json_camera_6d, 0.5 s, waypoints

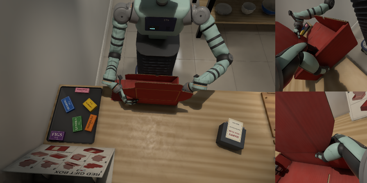R -6 47 1084, 95 15 27, -6 95 -32, 0, tips 13 34 104, 18 42 105, 2 44 105. L 237 16 1134, -1 44 90, 100 8 -2, 29, tips 13 -19 104, 17 -60 105, 3 -63 105. Base. Camera 1924, -3 -44 -90
{"right": {"position": [-0.006, 0.047, 1.084], "rotation": [0.302, -0.288, -0.909, -0.060, 0.946, -0.319], "gripper": 0.000, "thumb": [0.013, 0.034, 0.104], "index": [0.018, 0.042, 0.105], "middle": [0.002, 0.044, 0.105]}, "left": {"position": [0.237, 0.016, 1.134], "rotation": [0.081, -0.896, 0.436, 0.997, 0.079, -0.022], "gripper": 0.029, "thumb": [0.013, -0.019, 0.104], "index": [0.017, -0.060, 0.105], "middle": [0.003, -0.063, 0.105]}, "base": [0.000, 0.000, 0.000]}

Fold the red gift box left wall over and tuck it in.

{"right": {"position": [-0.006, 0.048, 1.087], "rotation": [0.306, -0.283, -0.909, -0.059, 0.948, -0.314], "gripper": 0.000, "thumb": [0.017, 0.068, 0.082], "index": [0.015, 0.020, 0.091], "middle": [0.004, 0.031, 0.097]}, "left": {"position": [0.243, 0.017, 1.133], "rotation": [0.080, -0.898, 0.432, 0.983, 0.144, 0.117], "gripper": 0.006, "thumb": [0.014, -0.030, 0.101], "index": [0.017, -0.049, 0.103], "middle": [0.004, -0.055, 0.104]}, "base": [0.000, 0.000, 0.000]}
